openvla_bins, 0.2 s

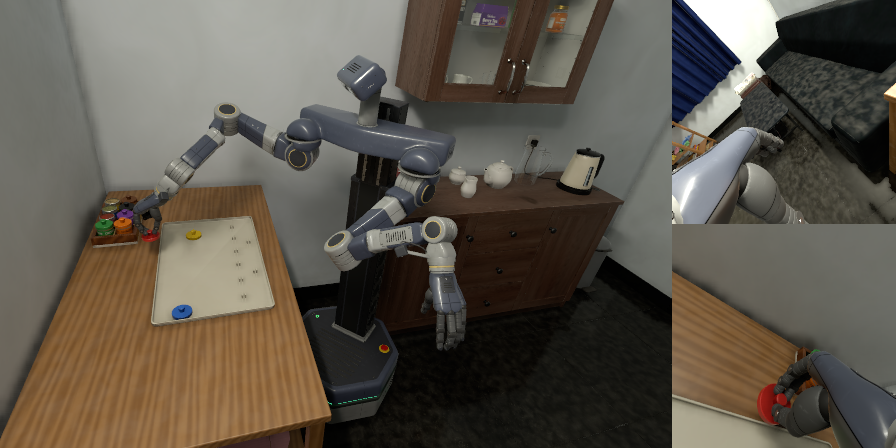R -611 22 1264, -9 86 51, -99 -2 -14, 10, tips 15 35 124, 24 59 125, 6 60 125, -10 42 57, -22 41 52. L 238 251 943, -9 86 51, -17 -52 84, 96, tips 15 12 123, 21 -106 124, 4 -106 125, -13 -107 122, -28 -104 102. Base. Camera 817, 9 -86 -50

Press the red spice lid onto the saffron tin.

98 108 138 128 132 129 0 128 128 128 128 128 128 128 128 128 128 128 128 128 128 128 128 128 128 128 128 128 255 128 128 128 128 128 128 128 128 128 128 128 128 128 128 128 128 128 128
